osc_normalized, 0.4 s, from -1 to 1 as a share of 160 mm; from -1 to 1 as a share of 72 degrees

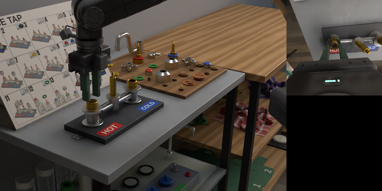R 107 673 101, 0 0 -100, 69 -73 0, 30. Base. Camera -925 768 546, 89 -20 -40, -21 -98 1

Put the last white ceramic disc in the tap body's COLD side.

[0.216, -0.133, 0.369, 0.000, 0.000, 0.000, 0.46, 0.000, 0.000, 0.000]
